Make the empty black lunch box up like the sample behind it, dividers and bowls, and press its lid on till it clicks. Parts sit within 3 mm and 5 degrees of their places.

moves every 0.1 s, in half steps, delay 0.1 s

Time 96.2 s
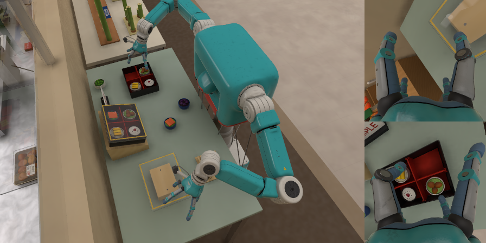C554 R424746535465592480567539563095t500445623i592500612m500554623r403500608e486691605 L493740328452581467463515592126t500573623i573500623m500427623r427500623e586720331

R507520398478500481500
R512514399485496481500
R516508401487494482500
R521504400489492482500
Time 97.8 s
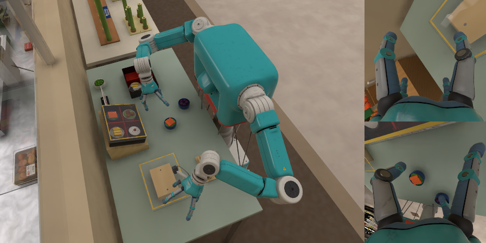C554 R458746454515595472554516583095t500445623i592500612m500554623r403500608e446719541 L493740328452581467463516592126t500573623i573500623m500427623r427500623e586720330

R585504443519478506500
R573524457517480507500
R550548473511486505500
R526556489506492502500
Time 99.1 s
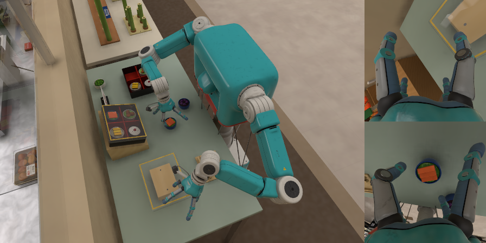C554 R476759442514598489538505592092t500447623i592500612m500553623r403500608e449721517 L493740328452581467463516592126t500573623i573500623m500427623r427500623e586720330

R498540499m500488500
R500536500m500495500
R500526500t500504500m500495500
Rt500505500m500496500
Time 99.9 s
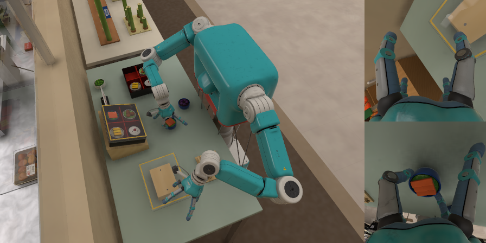C554 R475769442513598488539506592062t500462623i592500612m500538623r403500608e451725518 L493740328452581467463516592126t500573623i573500623m500427623r427500623e586720330

Ri496500503r507500505
R500488500t500511498i496500503m500486497r506500505
R500472500i496500503r505500504
R499450502i495500503m500486497r506500504e495484494
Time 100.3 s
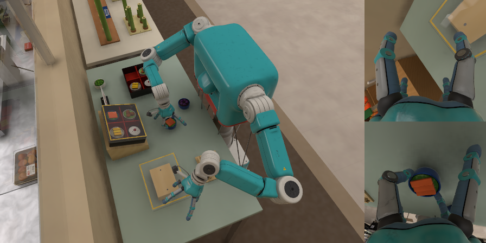C554 R475768442513598488539506592060t500463623i588500615m500536623r410500614e450724518 L493740328452581467463516592126t500573623i573500623m500427623r427500623e586720330

R499428504500498500500t500510498
R488422519500492500500
R471430544500482500500i496500502r505500503
R454444566500474500500i495500503r506500503
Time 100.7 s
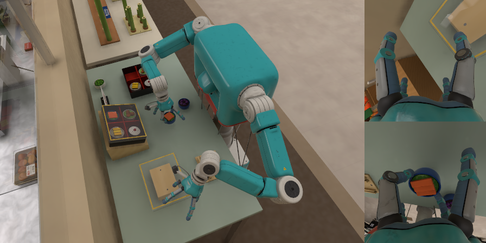C554 R474756444514598489537506593060t500463623i584500618m500537623r416500618e448719518 L493740328452581467463515592126t500573623i573500623m500427623r427500623e586720330

R446460578500470500500e478460575
R444470580501466498500e482454582
R444472580501466498500i498500501r504500502e491462581
R443476583500466500500
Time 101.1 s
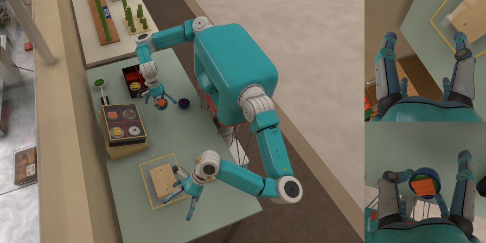C554 R463747460516598492515505599060t500463623i579500621m500537623r422500620e443710534 L493740328452581467463515592126t500573623i573500623m500427623r427500623e586720330

R445482584500464500500
R443486583500464500500e508470575
R441490583500466500500e510460574
R441494583500466500500e515472569
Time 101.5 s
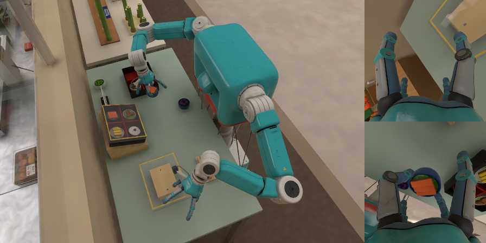C554 R450743478518598497489505599060t500463623i578500621m500537623r424500622e444704551 L493740328452581467463515592126t500573623i573500623m500427623r427500623e586720330

R443500583500464500500e518484559
R442506585500464500500
R443512583500466500500
R443514583499466502500
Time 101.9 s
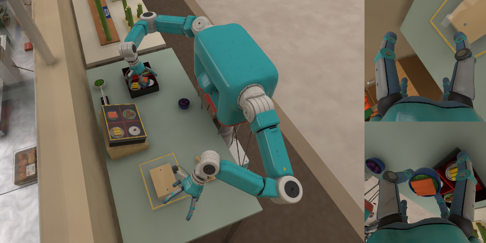C554 R437743497518598502463505593060t500463623i578500621m500537623r425500622e448700565 L493740328452581467463516592126t500573623i573500623m500427623r427500623e586720330

R443518583499464502500
R443518581500464500500
R443520581500464500500
R447522576500466500500
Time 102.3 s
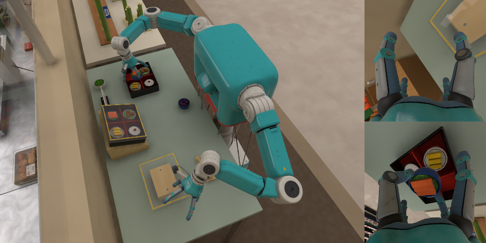C554 R424747515517598506440505580060t500463623i578500621m500537623r425500622e452699574 L493740328452581467463516592126t500573623i573500623m500427623r427500623e586720330

R452522572499470502500
R462518558499476502500
R474512540502482501500
R486506521502488501500
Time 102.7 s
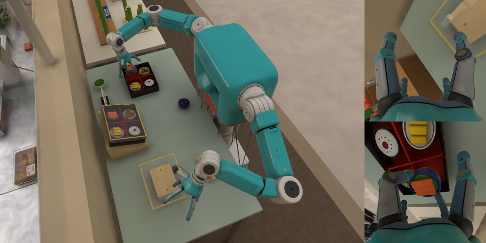C554 R413753531515598509424505565060t500463623i578500621m500537623r425500622e455699578 L493740328452581467463516592126t500573623i573500623m500427623r427500623e586720330

hold
hold
hold
hold
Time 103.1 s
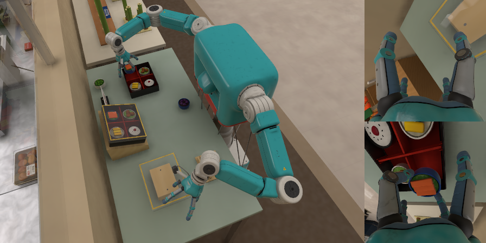C554 R411754534515598511421505561060t500463623i578500621m500537623r425500622e455699578 L493740328452581467463516592126t500573623i573500623m500427623r427500623e586720330

hold
hold
hold
R501508498
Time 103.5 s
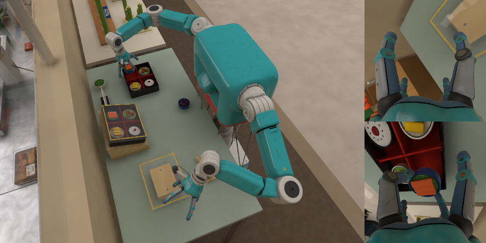C554 R411754534514598511421505561060t500463623i578500621m500537623r425500622e455699578 L493740328452581467463516592126t500573623i573500623m500427623r427500623e586720330

R501522498
R500534500
R500538500
R502538501
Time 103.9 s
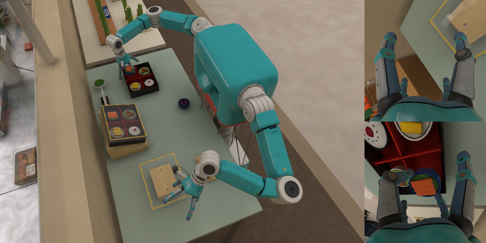C554 R411759533515598511421505561060t500463623i578500621m500537623r425500622e455701578 L493740328452581467463516592126t500573623i573500623m500427623r427500623e586720330

R502536501
R501530502
R500520500
R502508499
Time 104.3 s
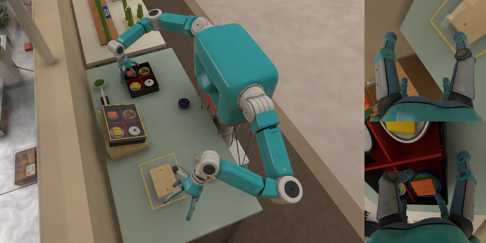C554 R411767533515598511421505561060t500463623i578500621m500537623r425500622e455705577 L493740328452581467463516592126t500573623i573500623m500427623r427500623e586720330

R502500501
hold
hold
hold
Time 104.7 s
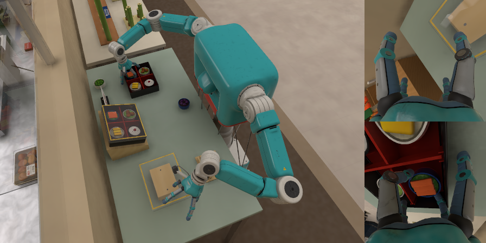C554 R411768533514598511421505561060t500463623i578500621m500537623r425500622e455705577 L493740328452581467463516592126t500573623i573500623m500427623r427500623e586720330

hold
hold
hold
R501500502
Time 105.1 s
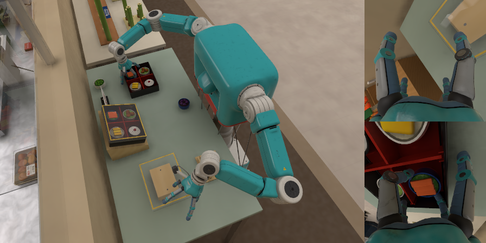C554 R411768533514598511421505561060t500463623i578500621m500537623r425500622e455705577 L493740328452581467463516592126t500573623i573500623m500427623r427500623e586720330

hold
hold
hold
Rt500505499m500492499
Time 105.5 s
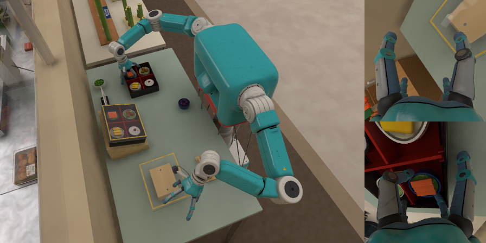C554 R411769533514598511421505561060t500463623i578500621m500537623r425500622e455706577 L493740328452581467463516592126t500573623i573500623m500427623r427500623e586720330

Rt500501500m500499500
Rt500499500m500501500
Rt500498500m500502500
hold
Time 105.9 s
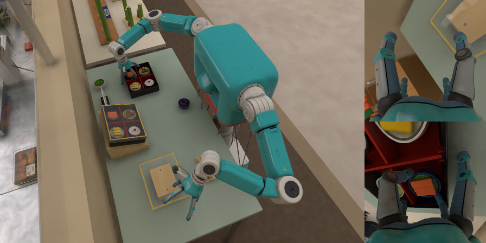C554 R411769533514598511421505561063t500461623i578500621m500538623r425500622e455705577 L493740328452581467463516592126t500573623i573500623m500427623r427500623e586720330

R500498500
hold
hold
hold
